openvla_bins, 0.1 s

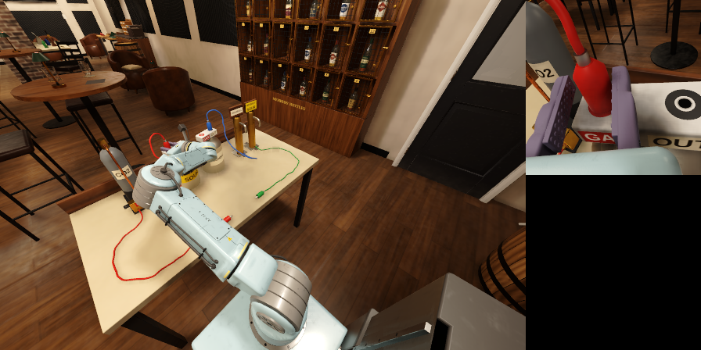R -424 -138 835, -94 -22 26, 34 -62 70, 34. Base. Camera 1468, 0 -75 -67

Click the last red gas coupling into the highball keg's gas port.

130 128 127 128 128 128 120 128 128 128
